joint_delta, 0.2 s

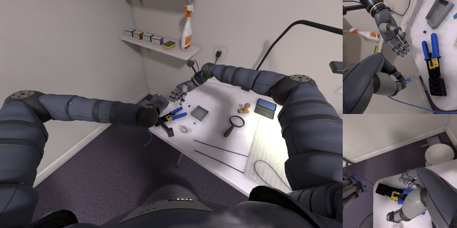R joints 86 34 -102 69 135 -57 13, 572 -77 868, -61 51 -60, 79 45 -42, 80, tips 15 -1 124, 21 94 125, 4 95 125, -13 95 122, -28 96 107. L joints 85 26 -102 122 21 -81 56, 512 23 877, 48 28 -83, -71 68 -18, 0, tips 15 -40 124, 16 -52 126, 6 -45 63, -10 -43 56, -22 -42 50. Torso joints 615. Base. Head -6 52. Camera 125 -8 1320, 62 -6 -78, -10 -100 0

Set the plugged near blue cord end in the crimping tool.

R469489527472552469517500t500500500i500500500r500500500l500500500 L502500534491548500511500t502491497i502508497m500500500r500500500l500500500 B500500500
